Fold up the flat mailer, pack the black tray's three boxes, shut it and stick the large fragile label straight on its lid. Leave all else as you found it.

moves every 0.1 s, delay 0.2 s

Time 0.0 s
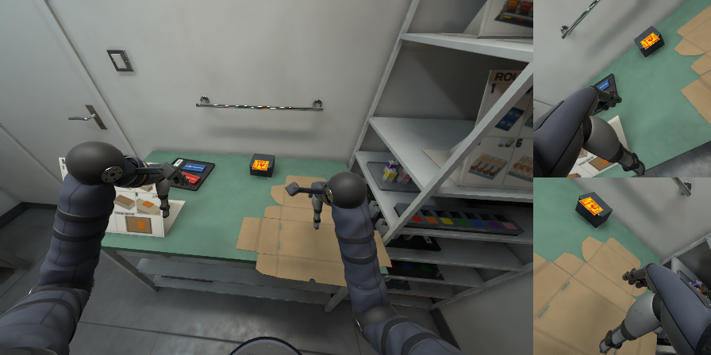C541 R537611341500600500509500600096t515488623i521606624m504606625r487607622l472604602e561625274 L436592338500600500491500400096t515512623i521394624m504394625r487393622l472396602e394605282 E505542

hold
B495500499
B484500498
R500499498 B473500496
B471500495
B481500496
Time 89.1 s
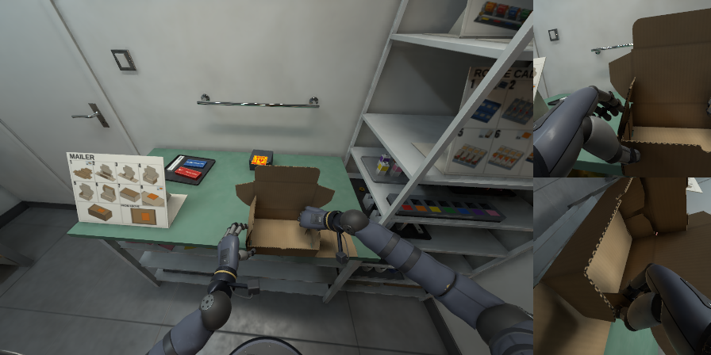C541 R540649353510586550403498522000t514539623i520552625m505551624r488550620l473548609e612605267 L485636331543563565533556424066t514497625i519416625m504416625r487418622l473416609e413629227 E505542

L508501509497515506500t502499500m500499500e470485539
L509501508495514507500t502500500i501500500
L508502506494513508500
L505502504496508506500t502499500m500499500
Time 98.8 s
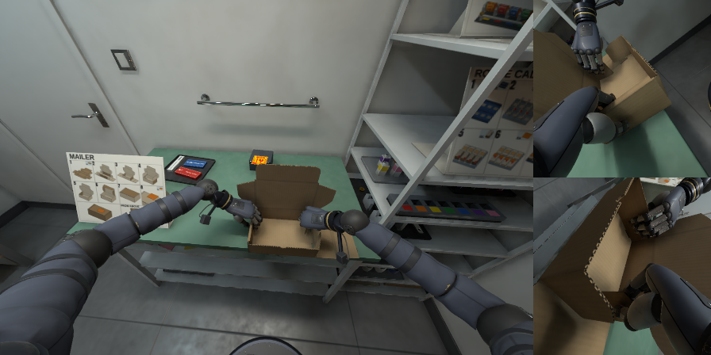C541 R541649353510586550403498523000t514540622i520552626m505551624r488549620l473548609e612605266 L483650350513599499401513508004t516448623i521429625m504428624r487428621l472424609e400594299 E505542

R501512498 Ll500502500
R501507498 Lr500501500
R501503496 L507498499l500500501
R499502489 L505498493
R498503485499501500500 L503498488500501499500t501479489r500503499l500501500
R497503489 Lm500503499l500501500
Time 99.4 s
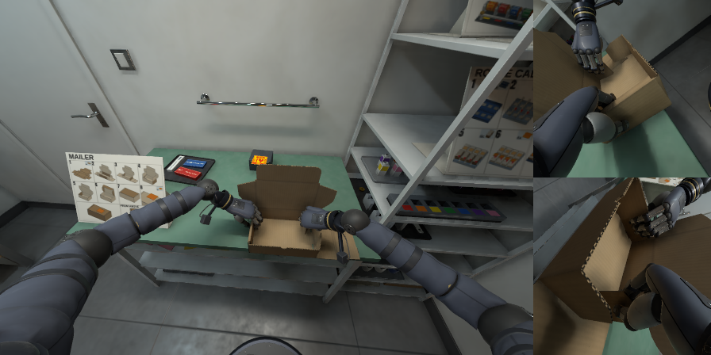C541 R541649351511586549403499523000t515540623i520553626m505550624r488549620l473548609e612604265 L483649349513599498401513508004t516448622i521429625m504428624r487428622l472426609e399594298 E505542

L502498497
Lt501480490r501504499l501502500
L503499501l501501500
Lt500480490e500497502
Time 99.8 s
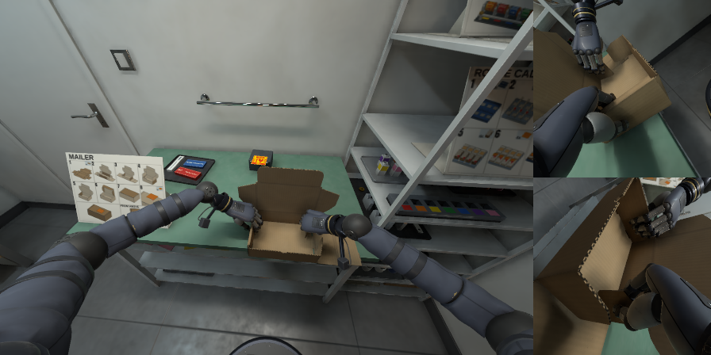C541 R540649348511586549403499524000t516540623i520553626m505550624r488549620l474548609e613605263 L483649346513599498401513509004t516447622i521429625m504428624r487428622l472425610e398594297 E505542

Rt501516494i500488496m500497499
Rt500503499i500498499m500499500
Rt500499500i500501500m500501500r500501500l500501500 Lt500481490
Rt500498500i500504501m500503500r500503500l500503500
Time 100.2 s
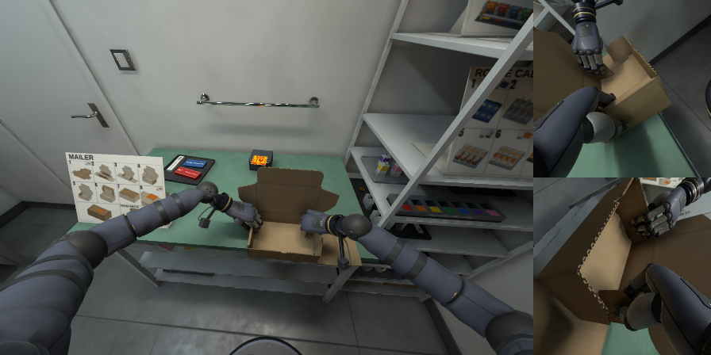C541 R540649348511586549403499524000t515539623i520553626m505550624r488549620l474548609e613605263 L483649346513599498401513509004t516448623i521429625m504428624r488428621l473425610e398593298 E505542

Rt500497500i500504500m500504500r500505500l500504500
Rt500494500i499510500m500508500r500508500l499508500 Lt500482491m500504499
Rt500485501i500517500m500511500r500518502l498520501 Lt500482491i500516496m500507498
Rt500486501i501512499m500512501l499517501 Lr500504499l499500500
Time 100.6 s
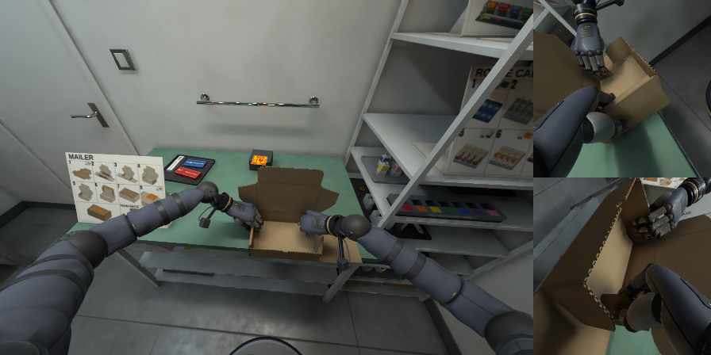C541 R540650347511587548403499524004t515536623i520557627m505553624r488552620l474551608e613605263 L483649346514599498401514509004t516446622i521427625m504427624r488428621l473426610e398593298 E505542

Ri502507499m500512501r499513501
Rl500508500
Lr500504499l500501500
Rt500499500m499502500
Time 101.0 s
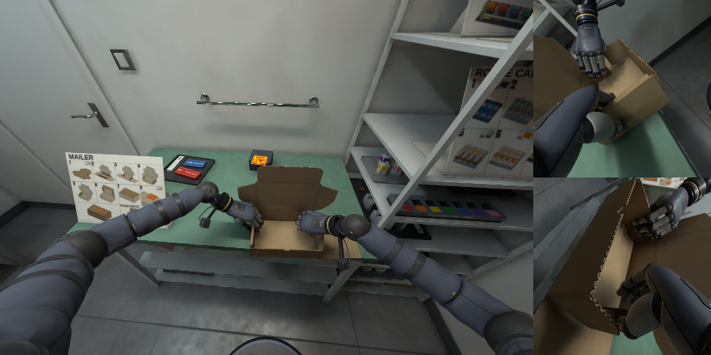C541 R540650348511587548403499524031t515522624i520570626m505566625r488569621l473568609e613605263 L484649346514599498401514509004t516447622i521428625m504428624r488428621l472426610e398594298 E505542

R501494497
R504479489499501500500
R506467483498502500500
R504466481498503500500t500501500
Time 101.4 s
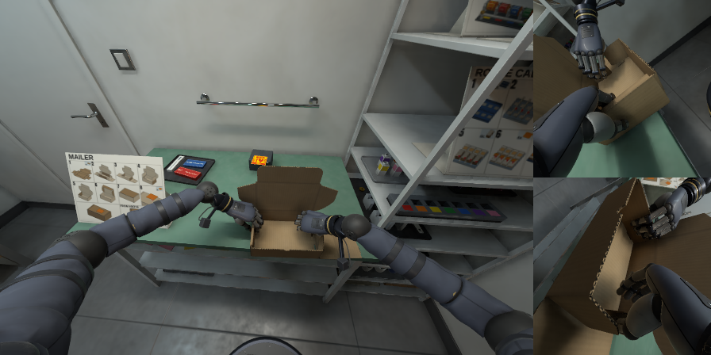C541 R540648346511587548403499524035t515520624i521571626m504571625r487571621l472573609e614604262 L484649346514599498401514509004t516447622i521428625m504428624r487429621l472427610e398593297 E505542

R499471482496506502500t500502500 Lt499482491i499515496l500501500
R491477485493512507500
R483481487489518511500
R476483488486523515500
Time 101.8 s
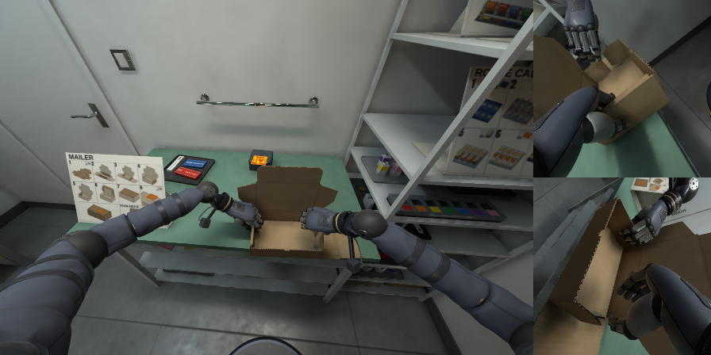C541 R541634339512589543405498531034t515522624i521571626m504571625r487571621l472573609e617601261 L483649346514599498401514509004t516447623i521428625m504428624r487429621l472427610e398594298 E505542

R472484489486525517500
R470486489487527518500
R467490488490526517500
R463495488495524514500 Lr501504499l500502500
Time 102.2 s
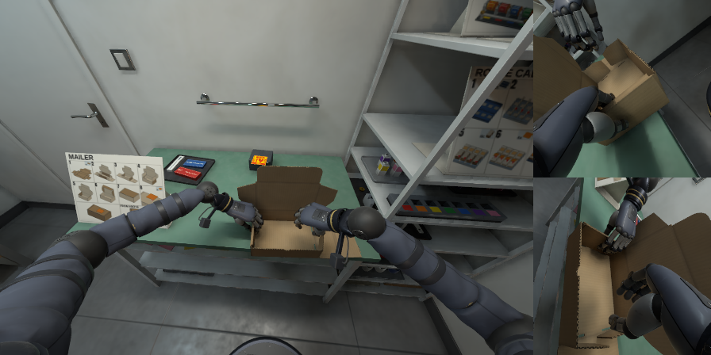C541 R532628333504597525420488558033t515522624i521571626m504571625r487571621l472573609e611607263 L484649346514599498401514509004t516447623i520428625m504428624r487429621l472427610e398593298 E505542

R458502488500522511500
R451509488506520508500
R444514489510519506500
R439518490513519504500e435531477
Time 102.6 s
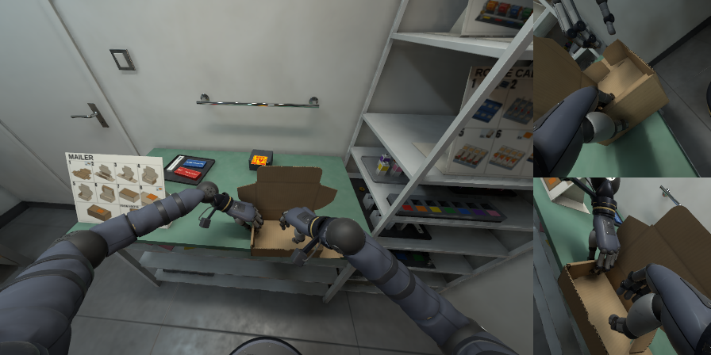C541 R513626328489598519453478586033t515522624i521571626m504571625r487571621l472573609e589624261 L483649346514599498401514509004t516447623i520428625m504428624r488429621l472428610e398593298 E505542

R445518491513516503500
R468510494509508501500
R490503497
R500501500501500500500
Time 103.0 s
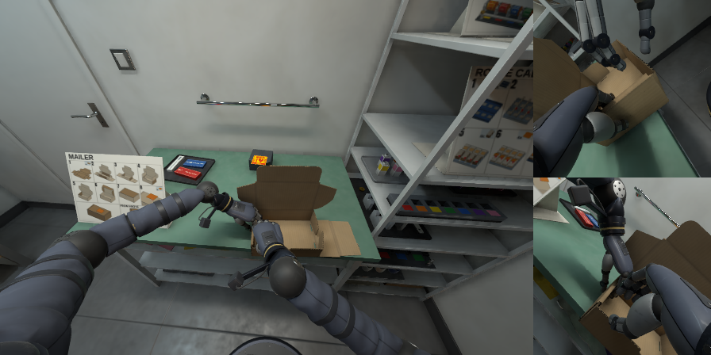C541 R492632325489593536476463590033t515522624i521571626m504571625r487571621l472573609e569632254 L484649346514599498401514509004t516447623i520428625m504428624r488429621l472429610e398593298 E505542

hold
R500500500
hold
hold
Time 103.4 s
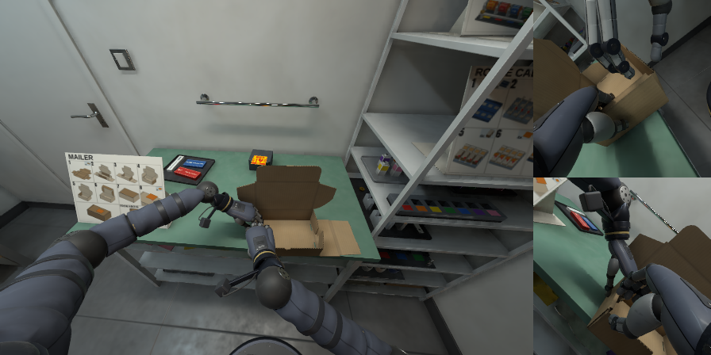C541 R489633324490591539478459589033t515522624i521571626m504571625r487571621l472573609e566633253 L483649346514599498401514509004t516447623i520428625m504429624r488429621l472429610e398593298 E505542

R501499499
hold
Lm501507498r500504499l501500499
R499500499
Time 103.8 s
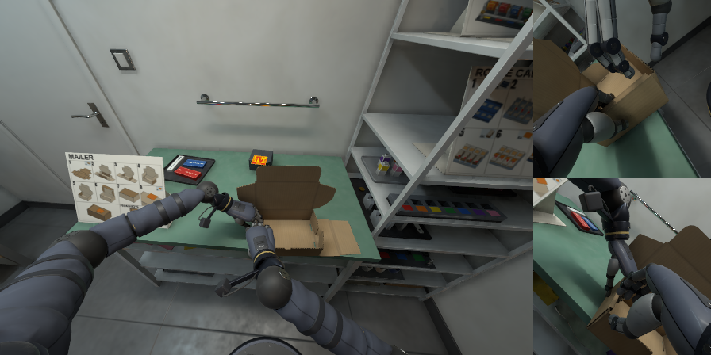C541 R489632324490591539478459589033t515522624i521571626m504571625r487571621l472573609e566633253 L483649346514599498401514509004t516447623i520428625m504429624r488430621l472429610e398593298 E505542

hold
hold
R501502500 L500499500500502500500
R502506499 L500499500500505500500
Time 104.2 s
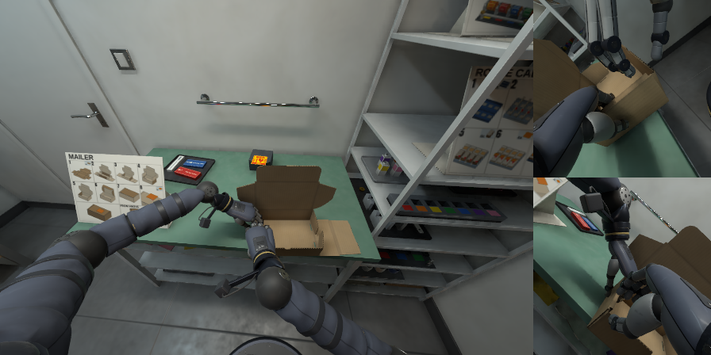C541 R489633324490591539478459589033t515522624i521571626m504571625r487571621l472573609e566633252 L484649346514599498401514509003t516447623i520428625m505429624r488430621l473429609e398593298 E505542

R502509499500501500500 L500499501500507500500
R502509499 L500500501500508500500
R502506499 L500500501500506499500
R501503499 L500499500500503499500
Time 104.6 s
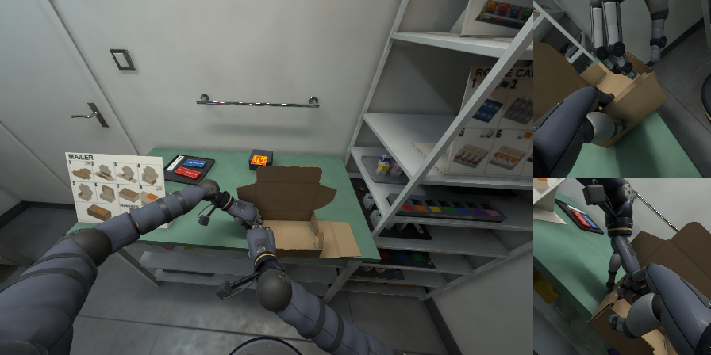C541 R489635324490591539478460589033t515522624i521571626m504571625r487571621l472573609e567633251 L483649346513599497402514516003t516447623i520428625m505429624r488431621l473429609e399593299 E505542

hold
hold
R500500501
R502502505500498500500
R504504509500496500500
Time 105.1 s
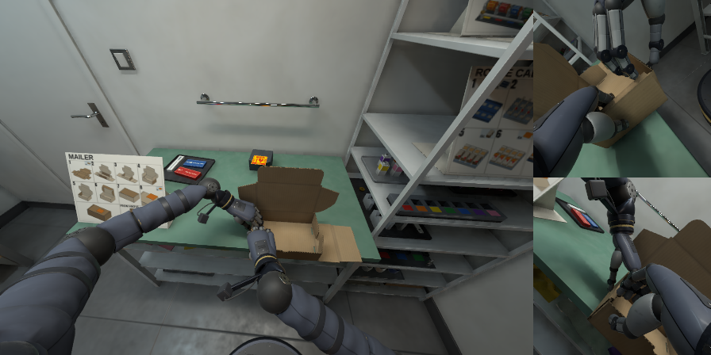C541 R490637323490591539478460589033t515522624i521571626m504571625r487571621l472573609e568633250 L483649346514599496403514520003t517447623i520428625m505429624r488431621l473429609e401594300 E505542

R503504511500496500500
R502504511
R502508508
R503513503t500504500i500498500r500494500l500494500 Lt498481491i501516496m500507497r500503499l500501500
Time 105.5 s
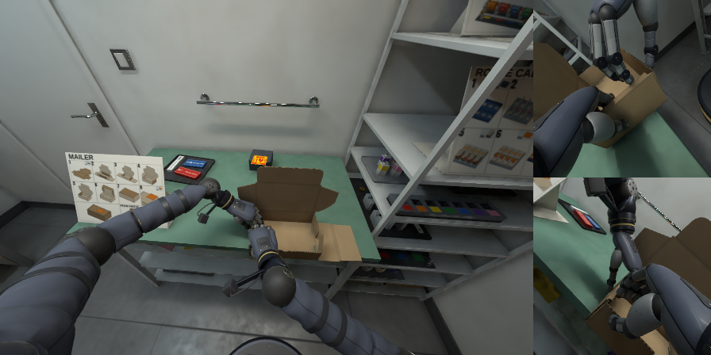C541 R490638327488591539474459588035t516521624i521571625m504571625r487571621l472573609e570632253 L483649347514599497403514520003t516447623i520428625m505429624r488431621l473429609e401594300 E505542

R504518501t500509499i500496499m500499500
R505522501t500512498i500493499m500498500
R504522501t500508499i499492499 L501498499t500479490
Rt500503500i499492500e503500501
